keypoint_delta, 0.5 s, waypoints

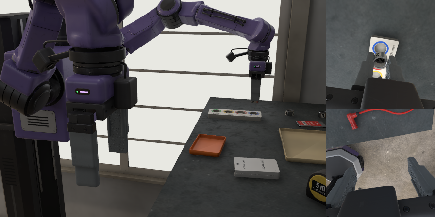R -82 217 459, 0 100 0, -25 0 -97, 94. L 305 332 1184, 0 100 0, -25 0 -97, 26. Base. Camera 408, 0 30 95, 100 1 0

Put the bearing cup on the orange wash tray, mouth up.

R500500500 L386498345507501525494501475 B500500500
